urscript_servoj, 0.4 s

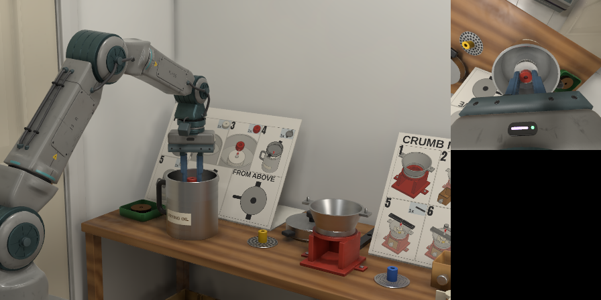R joints 9 34 7 81 -5 66 -26, 635 -47 138, 1 -1 -100, -42 91 -1, 25. Torso joints 444. Camera -786 -906 618, 86 46 -24, 48 -88 1
servoj([0.1652, 0.5853, 0.1298, 1.4108, -0.0840, 1.1446, -0.4566])
rq_move(198)
set_torso([0.444])

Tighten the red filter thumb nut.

servoj([0.0351, 0.5827, -0.0724, 1.4122, 0.0450, 1.1410, 0.3735])
rq_move(255)
